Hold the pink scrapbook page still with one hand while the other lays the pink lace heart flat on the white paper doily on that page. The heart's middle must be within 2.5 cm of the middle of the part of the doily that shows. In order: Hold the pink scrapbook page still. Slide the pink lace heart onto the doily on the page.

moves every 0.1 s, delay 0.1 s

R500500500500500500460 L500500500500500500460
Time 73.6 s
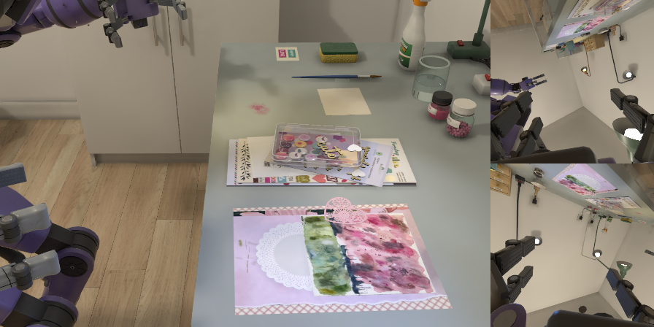C535 R444590356586507550450508586128e327625362 L453597503540507409592493539128e348619560

R503503506497498500460 L503502492503502498460
R508508515491494499460 L507506478507506494460
R514514523485490499500 L512512466511510489500
R518520529482488499500 L516516458514512486460
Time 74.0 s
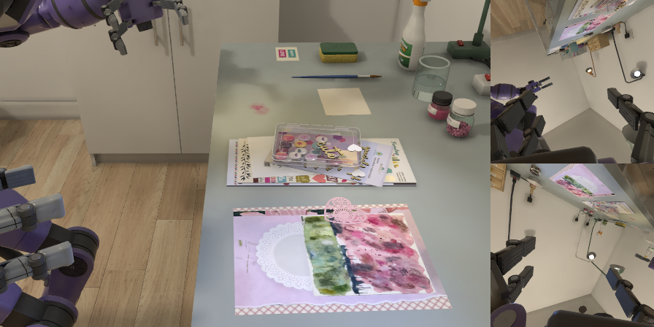C535 R447592361583511554445517582123e328626361 L455599496535511407593484533114e352619563

R518523531480486499460 L518518455516513485460
R517524528479486499460e525501474 L519520457518514485460e565498518
R517525524478486498460 L522522460518514485460
R517526521478486498460 L524523462517513485460
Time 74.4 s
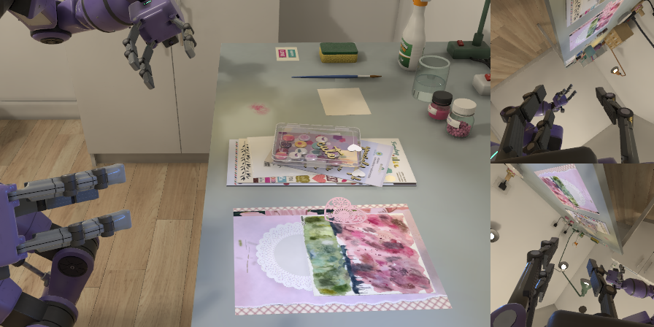C535 R455602374571528565430540559052e338627350 L463607476519528406590457505088e377621570

R517527518479486499460 L526523465517513484460
R517527514479486499478 L528522469517514484460
R517526511478486499500 L531522471517514485460e570493487
R517526508478486499500 L533522473518513485460e567495480
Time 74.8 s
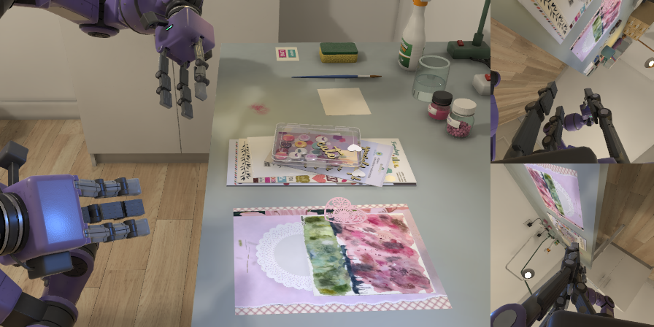C535 R463614381557548566422557526000e351624337 L474618461508547412575440474048e409617571

R518525504479486498500 L536520475518513484460
R519524501479486498500 L539518477517513484469
R520522499479486498500e540484478 L542516478517513484500
R521520496479486498500e541483481 L544514480517514485500
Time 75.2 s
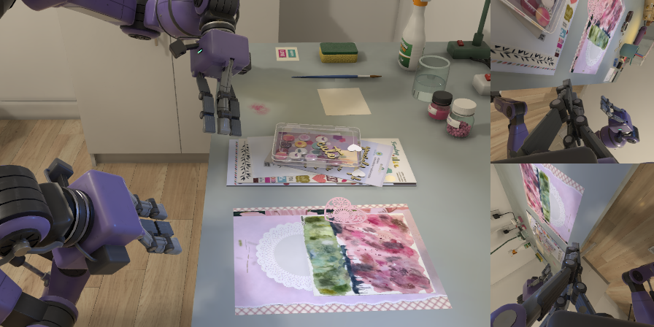C535 R471626383545568558422561489000e367618325 L490626450505567426551435444000e437615560

R522518493479487498500 L546511481517514485500
R524517491479487498500 L549509482517513484500
R525515489479486498500 L551508482517513484500
R527515487479486499500 L554507483517514484500
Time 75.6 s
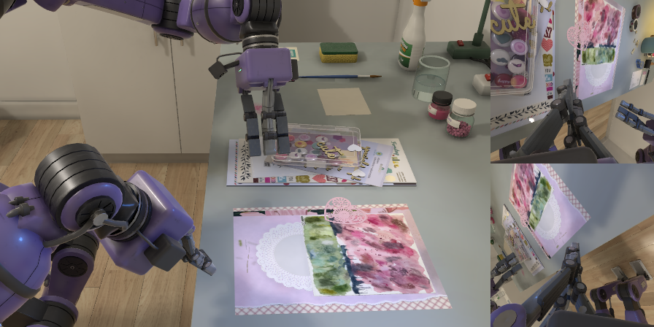C535 R482634380536583542430554453000e386609317 L511632441508583444521444420000e459608544

R529514485479486498500 L556508483517514484500
R530512484479486498500 L558510483516513484500
R528510485481487498500 L554509484515512485500
R526506486484489498500 L547506486513510487500
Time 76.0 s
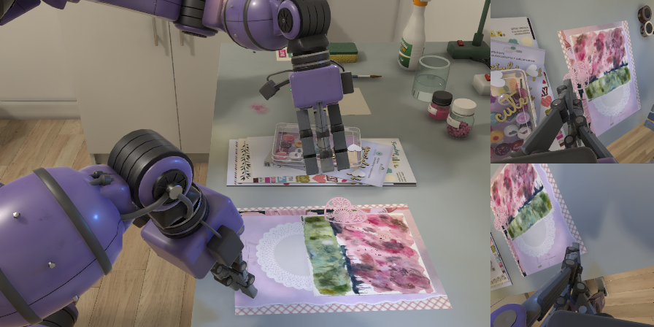C535 R495640373530593520444535424000e405598314 L536636433519591463492464407000e474599525

R521503489487492498500 L537502488510508490500
R516501492490494499500 L527500491507506492500
R510500496494496499500 L516499495504503495500
L506500498502501498500
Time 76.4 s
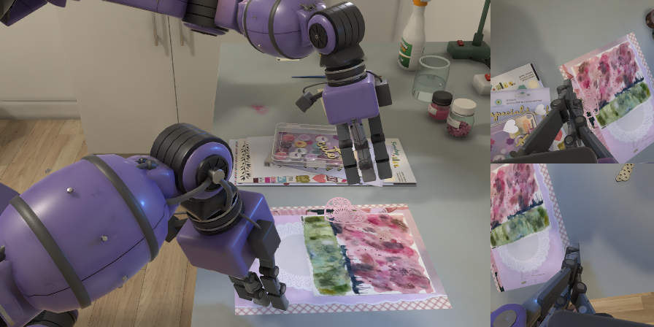C535 R503642368530595506455520413000e416594315 L551637429527592473477480405000e481593510

hold
hold
hold
R499505500
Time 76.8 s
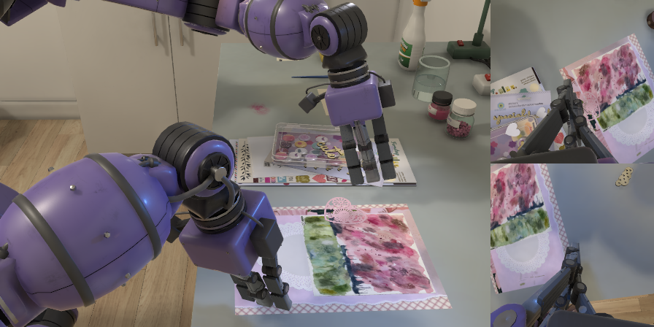C535 R504641368531595506455520413000e417594315 L552637428528592474476481405000e481592509

R498512499
R499516499
R500514500
R500510501
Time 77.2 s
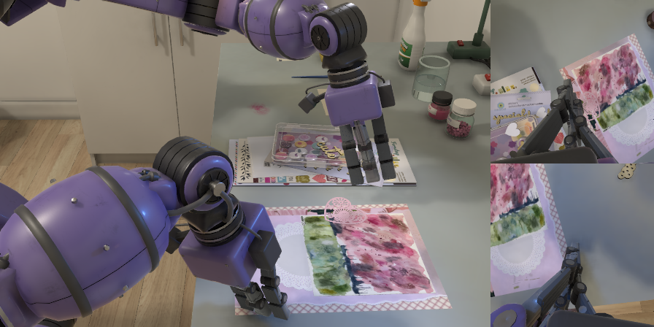C535 R503646368531595506455520413000e416596315 L552637428528592474476481405000e481592509

R499510500
hold
R499510499
hold
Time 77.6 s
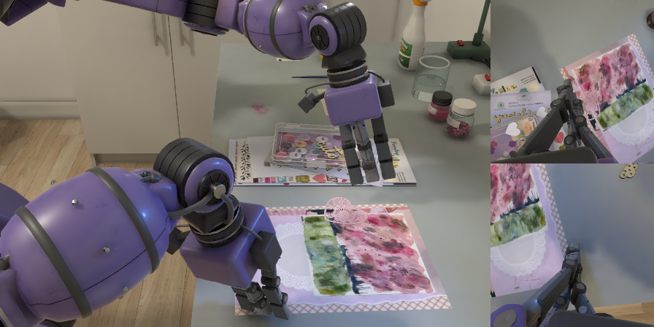C535 R503646368531595507455521413000e416596316 L551637429528592474476481405000e481592509

hold
hold
R499511499 L497508490
L493515482
R498510499 L493519483
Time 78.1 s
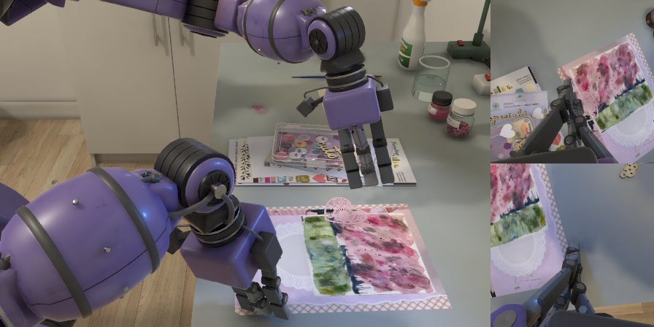C535 R504646368531595507455521413000e416596316 L550639426528592474476481405000e481593508

L496517489
L498512495e499503499
L500507499
hold
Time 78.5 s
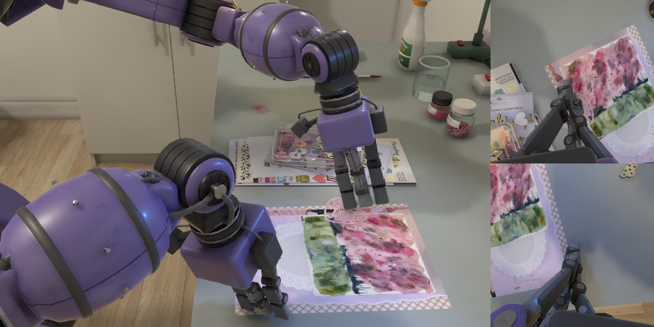C535 R504646368531595507455521413000e416596316 L548645422528592474476481405000e480596505

hold
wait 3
L502501499
hold
L501501499
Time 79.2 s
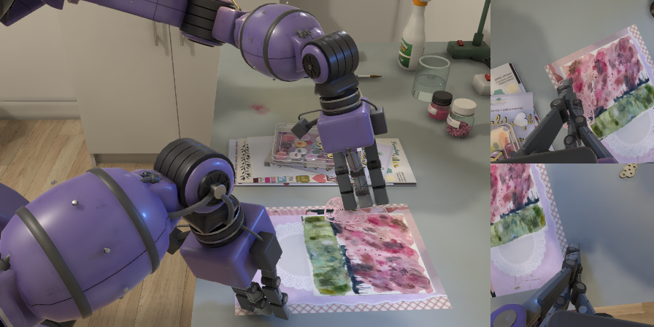C535 R503646368531595507455521413000e416596316 L549645422528592474476481405000e480596505

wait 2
L500502500
L501504500
L501505500
L501506500
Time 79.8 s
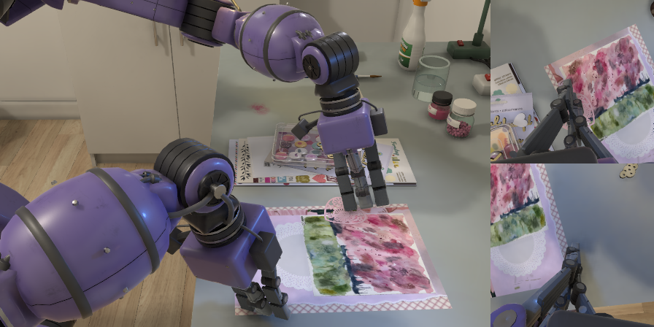C535 R503646368531595507455521413000e416596316 L549646422528592474476481405000e480596505

R499510499 L500506499
L497506496
L492506492
L485507486500500500500
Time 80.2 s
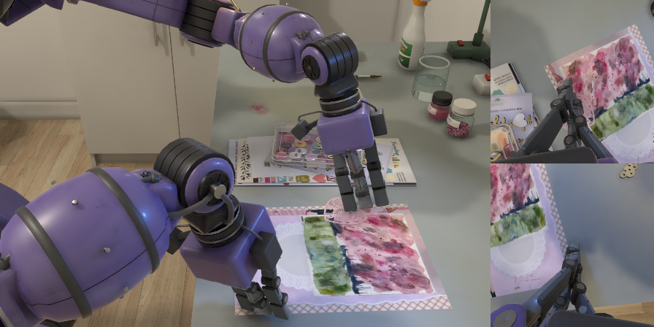C535 R503646368531595507455521413000e416596316 L548646422529592474476481405000e480596504

L480507481
L477508477
L474508474
L471508473
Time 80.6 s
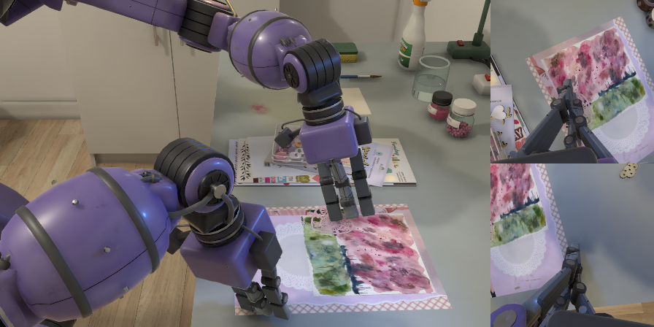C535 R503646368531595507455521413000e416596316 L540645414529592474476481405000e480598503

L470508472
L470508472
L472508473
L474508475
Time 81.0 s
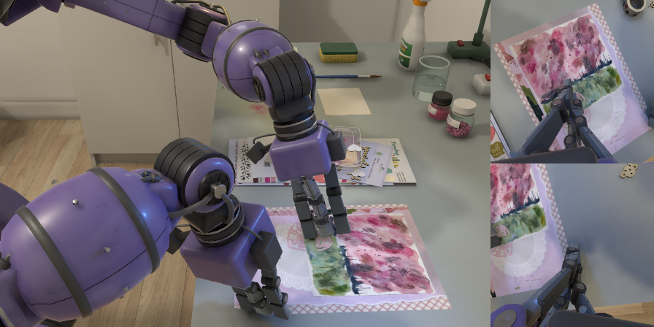C535 R503646368531595507455521413000e416596316 L528645404529592474476481405000e479601497

L476507477
L480507481
L485507485
L491507491
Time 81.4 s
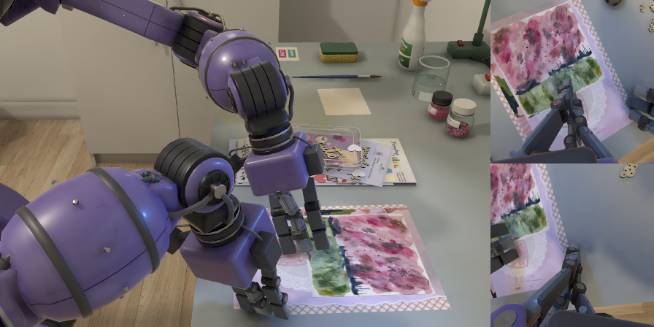C535 R503646368531595507455521413000e416596316 L519645396529592475476481405000e478603492

hold
hold
L498507497
L498504497
L498500497
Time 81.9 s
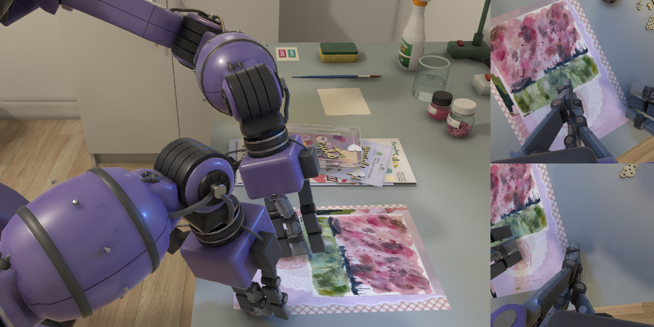C535 R503646368531595507455521413000e416596316 L518646395529592474476481405000e478603491

R499506499 L498492499498500499500
R498500499 L498482502497500496500
R498490498499500498540 L496477510495500494540
R496479496500500495540 L492476519494500493540
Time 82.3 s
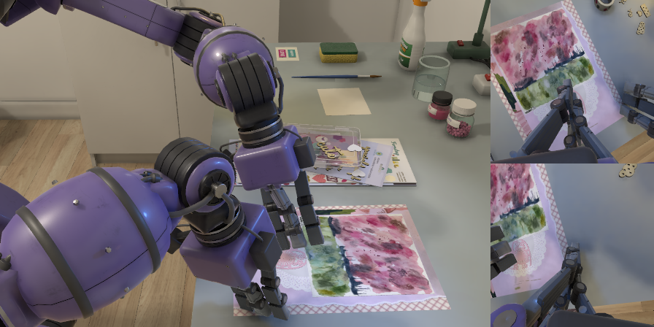C535 R503646368530595507455520413000e416596316 L517640396532590471475479406000e478603492

R491473491501500492540 L488479526493500492540e495503540
R485474485502500490540 L487484530492500492540e492505544
R481478481503499490540 L487488530493500493540
R480482479503499490540 L488492527495500494540
